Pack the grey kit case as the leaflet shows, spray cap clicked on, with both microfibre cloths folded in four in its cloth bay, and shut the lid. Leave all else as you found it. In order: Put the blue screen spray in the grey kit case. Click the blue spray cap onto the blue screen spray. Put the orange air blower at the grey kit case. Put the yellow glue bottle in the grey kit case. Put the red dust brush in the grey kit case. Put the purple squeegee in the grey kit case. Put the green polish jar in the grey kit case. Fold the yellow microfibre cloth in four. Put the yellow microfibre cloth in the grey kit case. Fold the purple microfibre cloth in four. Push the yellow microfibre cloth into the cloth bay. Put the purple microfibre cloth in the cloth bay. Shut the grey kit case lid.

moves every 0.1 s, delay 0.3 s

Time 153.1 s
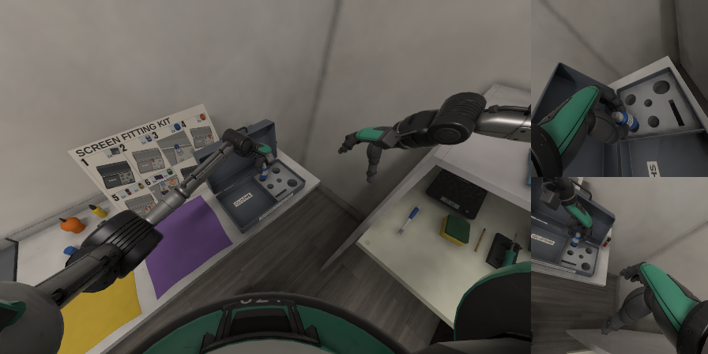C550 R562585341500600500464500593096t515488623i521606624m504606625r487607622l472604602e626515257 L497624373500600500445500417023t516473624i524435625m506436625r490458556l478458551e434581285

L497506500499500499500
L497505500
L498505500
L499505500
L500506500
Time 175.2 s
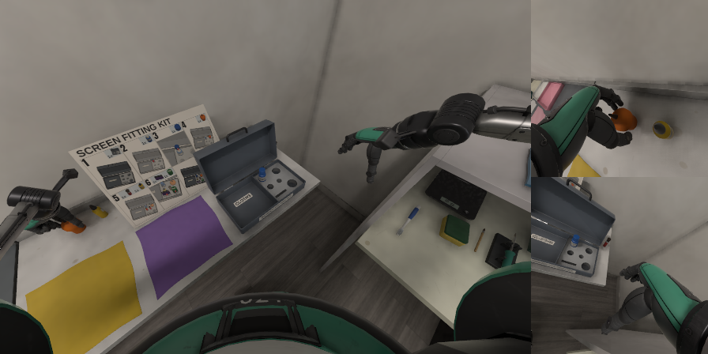C550 R562585341500600500464500593096t515488623i521606624m504606625r487607622l472604602e625515257 L334636319500600500600500491052t515486624i524420625m506420625r490460566l478460559e388576237

Lt500496500i500505500m500505500
Lt500501500i500505500m500501500
Lt500495499i500502499m500502499
Lt501486498i499505499m500506498r500500497l501500498
Lt502478495i499507498m500509497
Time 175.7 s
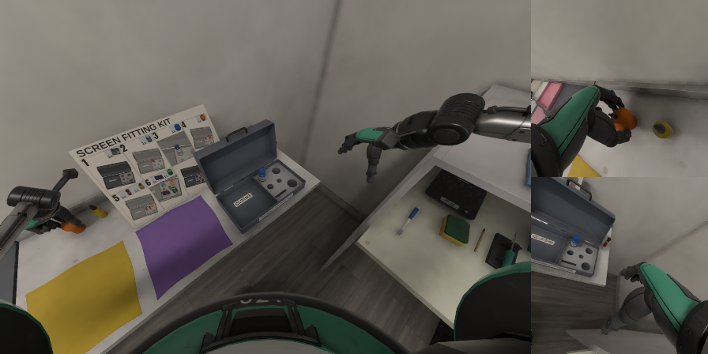C550 R562585341500600500464500593096t515488623i521606624m504606625r487607622l472604602e625515257 L334636319500600500600500491042t515483625i524426626m506426626r490460566l478460559e388576237

Li499509498r500500497l501500497
Lt501479495i499511498m500511497r500500497
Lt501480496r500500497l500500498
Lr500500497l500500498
Lr500500497l500500498
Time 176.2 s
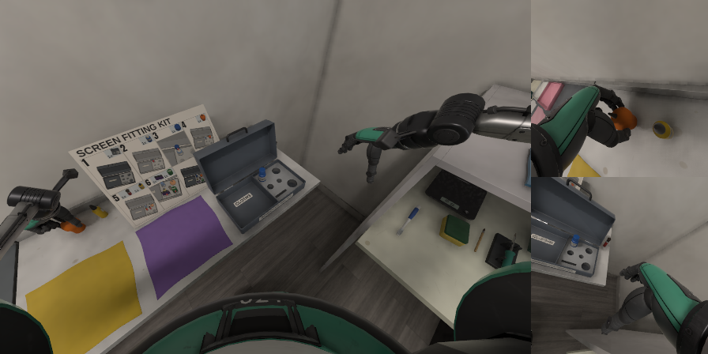C550 R562585341500600500464500593096t515488623i521606624m504606625r487607622l472604602e626515257 L334636319500600500600500491039t515480624i524426625m506427625r490460563l479460557e388576237

L501495499
L505483498r500499498l500499498
L511470494
L522461487500502500500
L535461480500504500500i499510498r500499499l500499498e494490467
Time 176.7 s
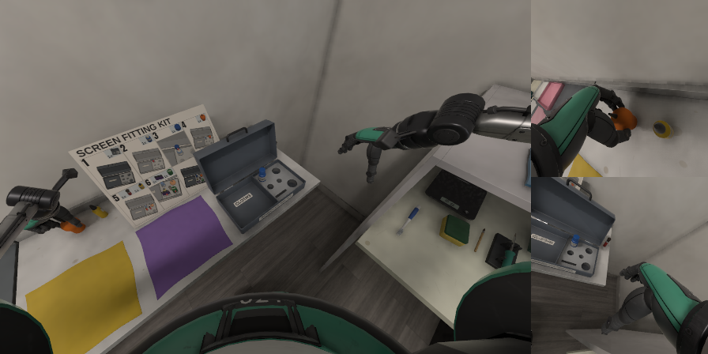C550 R562585341500600500464500593096t515488623i521606624m504606625r487607622l472604602e626515257 L335635319500600500600500491039t515481624i524427625m506427625r490460559l479460554e388575237

L547472474499506500500e500495461
L554486470499507500500e507500461
L558495471499508499500r499499499e513504462
L560498475500509499500e514503467
L562500482499511499500e511502475
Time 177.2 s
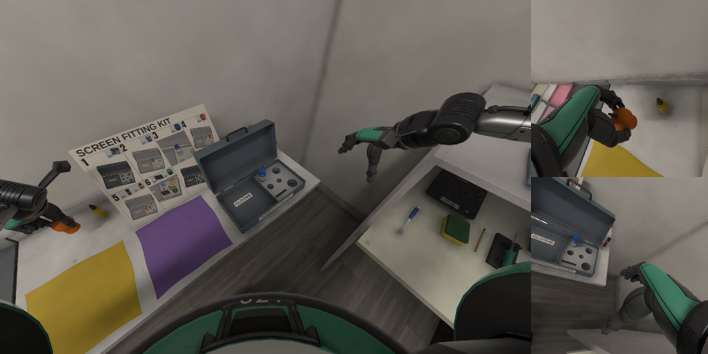C550 R562585341500600499464500593096t515488623i521606624m504606625r487607622l472604602e626515257 L351619311499600500599501485039t515481624i524427625m506427625r490458557l478459551e386572223

L564501491499513500500e506500486
L565501501499516499500e501501499
L565500510500517499500e497502511
L564500517500518499500e495506522
L563499521500518499500e497509531
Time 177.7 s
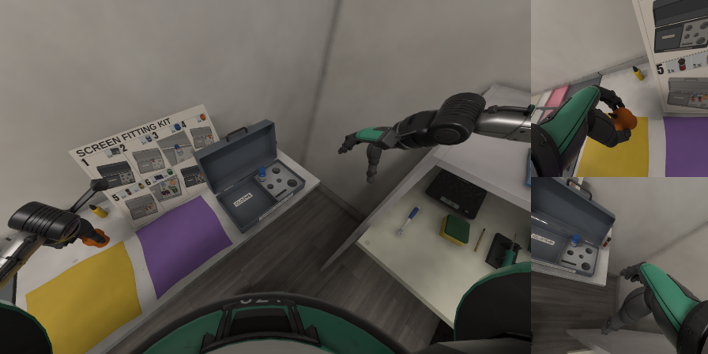C550 R562585341500600500464500593096t515488623i521606624m504606625r487607622l472604602e625515257 L382618302499600500594501467039t515481624i524427625m506427625r490458556l478458551e392573209

L562500522500518499500
L562499523500518499500
L562500523500519499500
L563500523500519499500
L563500523500519499500
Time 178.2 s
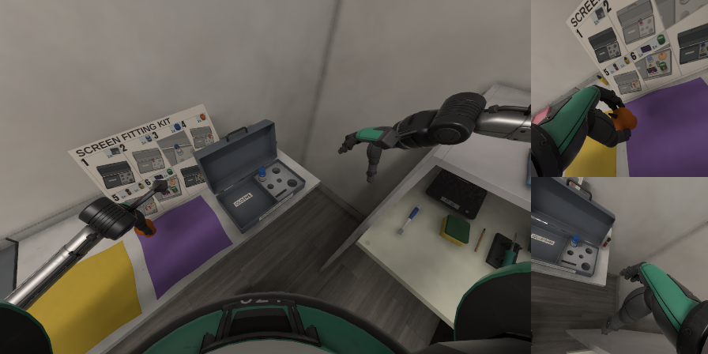C550 R562585341500600500464500593096t515488623i521606624m504606625r487607622l472604602e626515257 L414618311499600500580501440039t515481624i524427625m506427625r490458556l478458551e391576220

L563499524501519499500
L563499524501519499500
L563499523501519499500e530514536
L563499523500518499500e531511536
L563499523500518499500e533508535
